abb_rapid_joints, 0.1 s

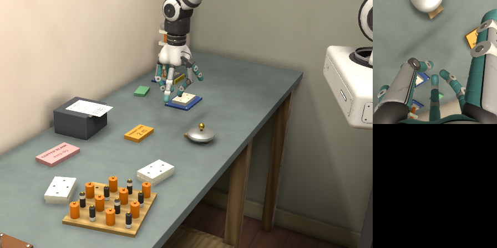R joints 34 52 87 1 41 -11, 558 -331 101, 1 1 -100, 92 -40 0, 21, tips 0 -18 147, 112 -36 130, 11 15 146, -11 15 147, -112 -36 129. Torso joints 778. Camera 437 1116 673, 5 -90 -43, -100 -8 5
MoveAbsJ [33.9,51.8,87.3,1.1,40.9,-11.4], vmax, fine, tool0;
g_MoveTo 21.3;
Set_thumb [0.0,-18.4,146.7];
Set_index [112.0,-36.1,130.1];
Set_middle [11.4,15.0,146.0];
Set_ring [-10.9,15.2,146.6];
Set_little [-112.2,-36.5,129.2];
Set_torso [778.4];

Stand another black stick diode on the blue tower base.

MoveAbsJ [29.2,48.7,93.5,1.1,37.8,-7.7], vmax, fine, tool0;
g_MoveTo 20.8;
Set_index [114.1,-36.8,127.9];
Set_middle [11.5,15.1,146.0];
Set_ring [-11.0,15.1,146.7];
Set_little [-111.8,-36.5,129.1];
